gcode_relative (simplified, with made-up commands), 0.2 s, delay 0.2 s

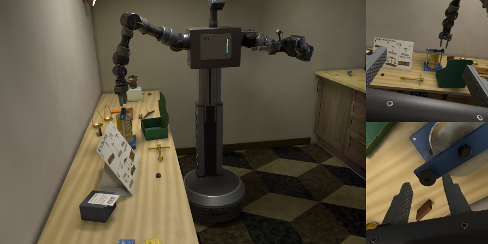R 283 -648 1061, 0 0 -100, 93 -36 0, 44. L 453 170 1387, 1 -100 -7, -99 -1 -13, 110. Base. Camera 2267 -494 1637, -93 11 -35, 13 99 -3

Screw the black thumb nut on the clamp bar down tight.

T1 G91 G1 X-0.5 Y-1.4 Z-17.0
